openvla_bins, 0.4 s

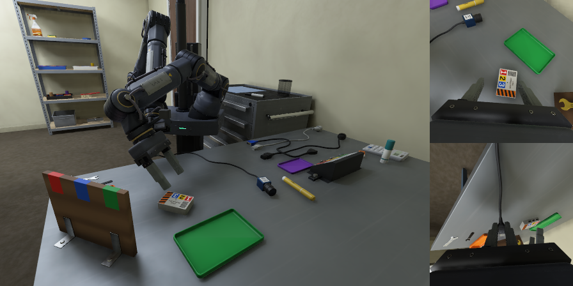R -210 33 728, 6 96 -28, 96 -14 -25, 15. L -113 90 566, 55 82 14, -24 31 -92, 76. Camera 372, 3 -93 -37

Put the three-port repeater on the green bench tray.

125 120 142 112 92 122 0 114 141 123 130 140 128 176
